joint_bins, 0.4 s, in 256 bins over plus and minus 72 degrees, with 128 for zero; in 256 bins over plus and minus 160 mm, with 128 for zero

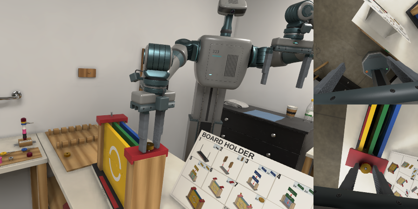R joints 62 20 -22 59 32 -115 143, 764 -348 288, 0 0 -100, -71 71 0, 42. L joints 104 35 -83 116 -73 98 -97, 504 135 495, 0 0 -100, 0 -100 0, 128. Torso joints 887. Base. Camera 1304 -318 551, -97 -4 -24, -6 99 10

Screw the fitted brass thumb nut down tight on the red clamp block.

131 134 114 129 143 133 62 84 128 128 128 128 128 128 128 255 128 128 128 128
